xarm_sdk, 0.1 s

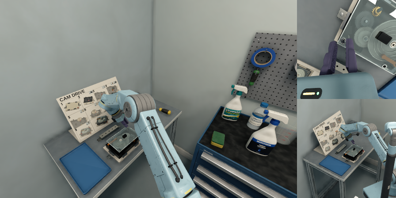R 662 49 92, -16 -43 -89, -93 36 0, 19. Base. Camera 23 151 682, 79 -31 -53, -37 -93 0
arm.set_servo_cartesian([662.3, 48.8, 92.1, -179.8, -27.2, -111.4])
arm.set_gripper_position(221)
base.move(0.0, 0.0, 0.0)

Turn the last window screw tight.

arm.set_servo_cartesian([662.0, 45.1, 91.9, -179.8, -12.7, -111.7])
base.move(-0.2, 0.0, 0.0)
